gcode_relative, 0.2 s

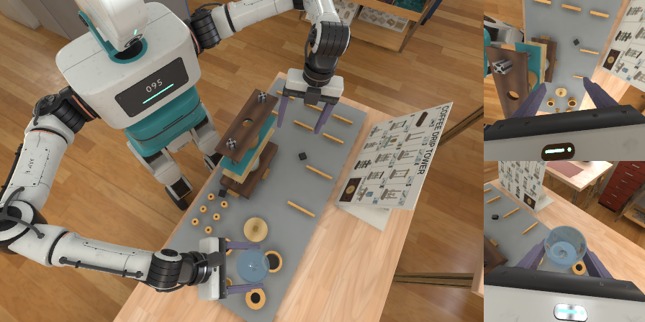R 660 -80 247, 43 57 -70, 80 -60 0, 83. L 458 256 351, 6 -18 -98, 78 63 -7, 96. Base. Camera 668 -91 970, -34 22 -91, 64 77 -5

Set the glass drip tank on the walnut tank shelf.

T1 G91 G1 X-26.3 Y21.7 Z32.5 A0.2 B0.1 C1.3 S73.2
T2 G91 G1 X9.5 Y20.9 Z-39.3 A0.1 B0.1 C5.4 S96.2
